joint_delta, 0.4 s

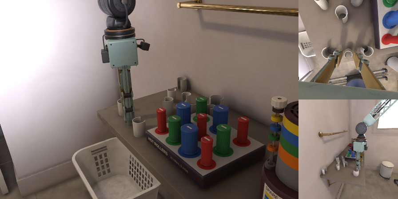R joints 1 57 79 0 44 19, 956 -17 53, 0 0 -100, -34 -94 0, 46. Torso joints 153. Camera 635 -748 439, 44 80 -41, 86 -51 -7

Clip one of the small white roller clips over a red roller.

R500502501500496500460
